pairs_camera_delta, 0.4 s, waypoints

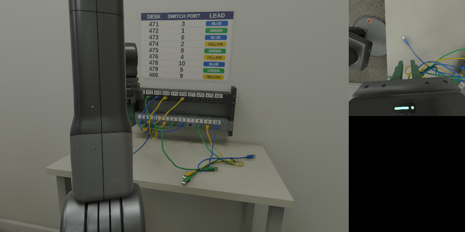R -148 20 738, 3 98 22, -1 -22 98, 20. Base. Camera 1144, 3 -98 -22

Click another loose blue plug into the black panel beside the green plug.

position x=-37 y=+79 z=+15 rotation rx=+2.0 ry=-25.9 rz=-9.9
